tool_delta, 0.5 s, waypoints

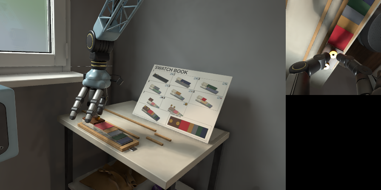R -164 276 776, 0 100 0, -27 0 -96, 14, tips 0 -19 176, 30 124 157, 0 17 178, -30 124 157. Camera 1158, 2 24 97, 100 -9 0

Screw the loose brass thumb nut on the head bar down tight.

R500500502500500501489t500505500i500500500m500494500r500500501
